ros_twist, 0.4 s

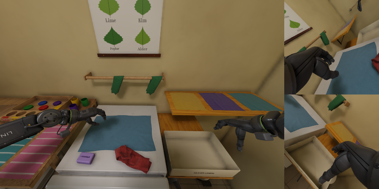R 382 -350 312, -6 4 -100, 98 19 -6, 81, tips 13 -10 103, 18 89 104, 3 90 105, -11 90 102, -24 88 86. L 497 221 282, 27 -32 -91, -59 69 -42, 29, tips 12 -19 105, 18 -60 106, 3 -60 105, -10 -61 102, -24 -62 92. Base. Head 0 32. Camera 142 0 667, 85 0 -52, 0 -100 0

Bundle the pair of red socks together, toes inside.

right_twist: {linear: {x: 0.015, y: 0.256, z: -0.158}, angular: {x: 0.11, y: 0.00, z: 0.90}}
right_gripper: {position: 0.081}
right_thumb: {thumb_x: 0.000, thumb_y: 0.000, thumb_z: 0.000}
right_index: {index_x: 0.000, index_y: 0.000, index_z: 0.000}
right_middle: {middle_x: 0.000, middle_y: 0.000, middle_z: 0.000}
right_ring: {ring_x: 0.000, ring_y: 0.000, ring_z: 0.000}
right_little: {little_x: 0.000, little_y: 0.000, little_z: 0.000}
left_twist: {linear: {x: 0.000, y: -0.001, z: 0.000}, angular: {x: 0.00, y: 0.00, z: 0.00}}
left_gripper: {position: 0.029}
left_thumb: {thumb_x: 0.000, thumb_y: 0.000, thumb_z: 0.000}
left_index: {index_x: 0.000, index_y: 0.000, index_z: 0.000}
left_middle: {middle_x: 0.000, middle_y: 0.000, middle_z: 0.000}
left_ring: {ring_x: 0.000, ring_y: 0.000, ring_z: 0.000}
left_little: {little_x: 0.000, little_y: 0.000, little_z: 0.000}
cmd_vel: {linear: {x: 0.000, y: 0.000}, angular: {z: 0.000}}
head: {pan: 0.00, tilt: 0.00}
